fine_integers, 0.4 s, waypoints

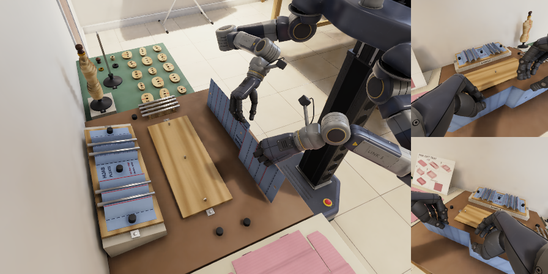R 430 19 167, 7 48 -88, 99 6 11, 19, tips 15 29 125, 21 62 125, 4 62 125, -12 62 121, -29 62 110. L 446 145 138, 6 -47 -88, -99 5 -10, 0, tips 15 -38 125, 21 -50 125, 4 -51 125, -13 -49 122, -28 -49 109. Base. Camera 812 565 790, -26 -62 -74, -92 39 -1
43026,1890,16651,-18925,-20604,-5905,1869,1504,2859,12460,2135,6213,12546,402,6242,12461,-1198,6176,12080,-2861,6249,10984,44555,14538,13808,18975,-20539,5844,0,1514,-3799,12486,2102,-5001,12541,395,-5113,12462,-1263,-4916,12183,-2778,-4898,10948,0,0,0

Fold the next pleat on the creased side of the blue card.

44879,6291,16952,-18170,-21145,-5678,2266,1509,2778,12461,2129,6519,12550,401,6528,12497,-1198,6545,12182,-2761,6749,10884,44607,14619,13771,18991,-20524,5847,0,1611,-4780,12183,2059,-4572,12395,405,-5065,12476,-1235,-4805,12117,-2770,-4893,10948,-11,-15,3
